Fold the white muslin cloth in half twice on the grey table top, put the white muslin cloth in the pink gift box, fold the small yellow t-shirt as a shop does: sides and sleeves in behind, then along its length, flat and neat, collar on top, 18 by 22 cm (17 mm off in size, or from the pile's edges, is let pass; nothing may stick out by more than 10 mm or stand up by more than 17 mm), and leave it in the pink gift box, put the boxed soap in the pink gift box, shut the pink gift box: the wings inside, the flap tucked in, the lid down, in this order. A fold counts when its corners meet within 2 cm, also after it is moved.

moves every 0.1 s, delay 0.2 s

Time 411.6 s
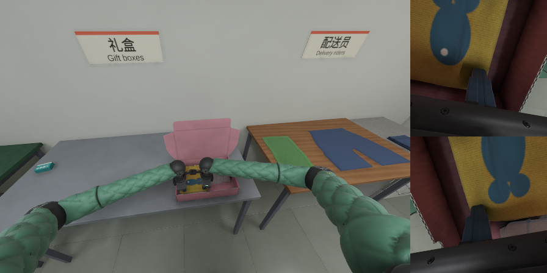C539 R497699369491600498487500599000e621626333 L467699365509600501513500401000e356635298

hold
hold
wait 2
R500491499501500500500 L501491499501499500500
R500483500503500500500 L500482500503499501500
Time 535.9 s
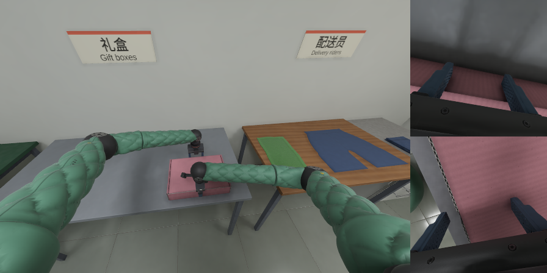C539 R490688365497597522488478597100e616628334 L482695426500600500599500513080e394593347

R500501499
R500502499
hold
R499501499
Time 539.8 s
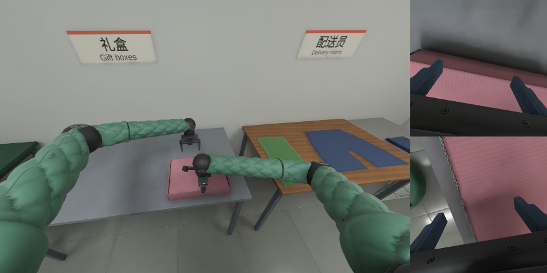C539 R496670362497598522487478597110e622621335 L469672426500600500599500513110e379580344

R529474496 L457474479500500500500e464487481
R531477496 L456476477e463489478
R532479495 L457478476e465490477
R534480496 L457479475e466492475
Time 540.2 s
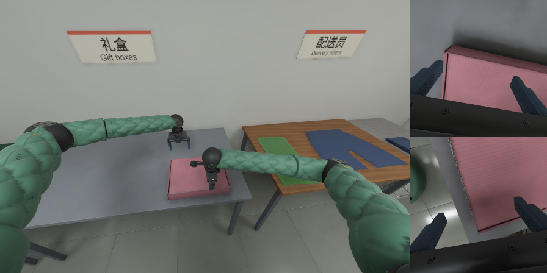C539 R508660361497598522487478597110e634613332 L452661418500600500599500513110e361572335

R535483496 L458482473e468494474
R536484495 L459484471e469494473
R538485496 L459485469e469492471
R539486496 L460486466e469492469
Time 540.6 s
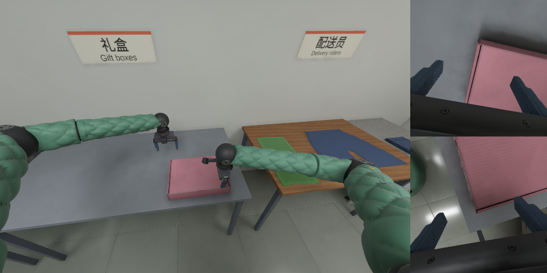C539 R521654360497598522487478597110e644608327 L436655409500600500599500513110e349569325

R540488496 L461486465
R540490496 L462488464
R541489497 L463488465
R542491496 L462490463
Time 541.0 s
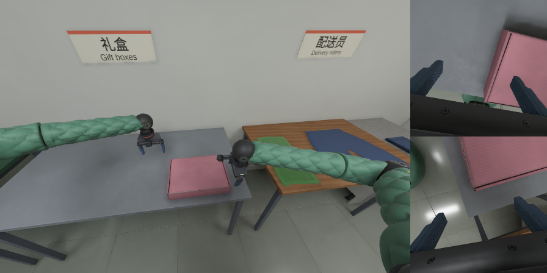C539 R539647359497598522487478597110e662597314 L418648394500600500599500512110e330564306

R540492496e527476470 L465490464e477494463
R532493497 L472492471
R522495498 L481495480
R510499499 L492499491
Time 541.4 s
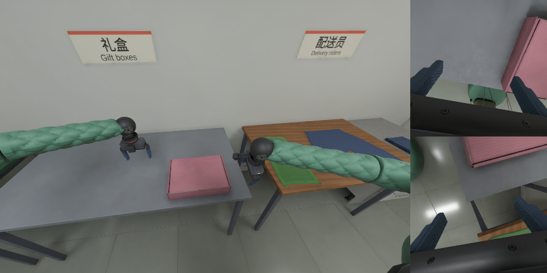C539 R555644358497597522487478597110e674587301 L403645380500600501599500513110e319562289

L498499498
hold
L500499499
hold
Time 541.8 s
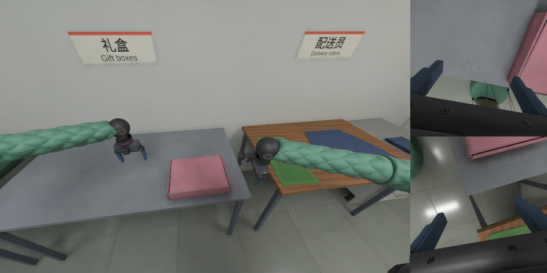C539 R558644358497598522487478597110e676586298 L401645378500600500599500513110e318562287

hold
R501497497 L500498497
L501498497
hold
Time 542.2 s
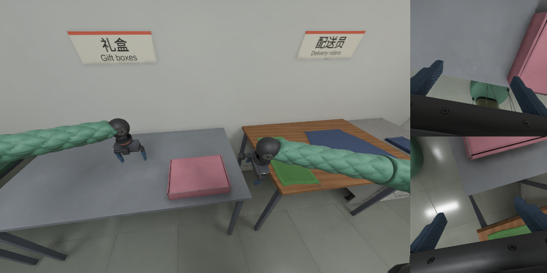C539 R558644358498598522487478597110e676586298 L401645378500600500599500513110e317561286

hold
hold
hold
hold
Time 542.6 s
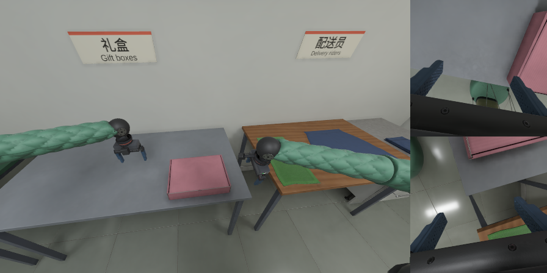C539 R558644358498598522487478597110e676586298 L401645378500600500599500513110e317561286

hold
hold
hold
hold
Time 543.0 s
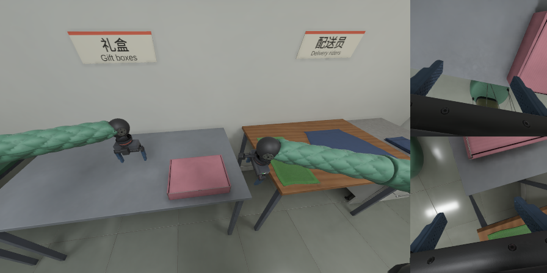C539 R558644358498598522487478597110e676586298 L401645378500600500599500513110e317561286

hold
hold
hold
hold
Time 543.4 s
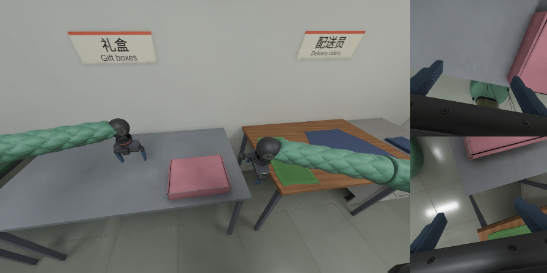C539 R558644358498598522487478597110e676586298 L401645378500600500599500513110e317561286

done
